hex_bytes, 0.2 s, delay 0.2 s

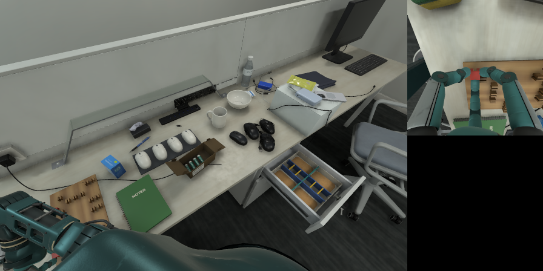R -482 681 79, 0 100 0, -4 0 100, 17, tips 0 -19 153, 16 9 153, -12 7 152. Base. Head 41 49. Camera 1471, 0 76 65, 100 0 0

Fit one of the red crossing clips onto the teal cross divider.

7E880574E7807177FEFC3800800800800800800800800800800800800800800
